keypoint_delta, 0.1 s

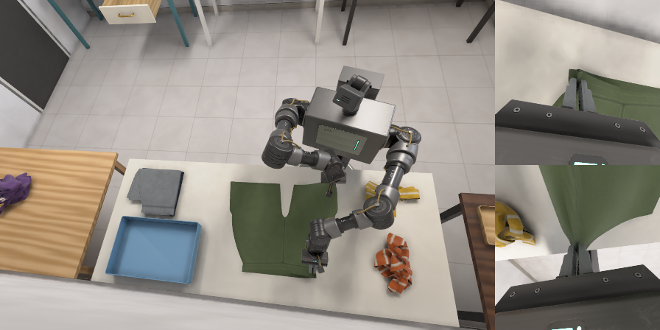R 266 1322 512, 16 97 19, -98 14 13, 7. L 132 1402 106, -6 88 -48, -99 0 13, 7. Base. Camera 2270, -11 90 43, 99 12 0

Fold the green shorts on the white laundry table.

R479477504510499496501502496 L495490503505499496496499498 B500500500
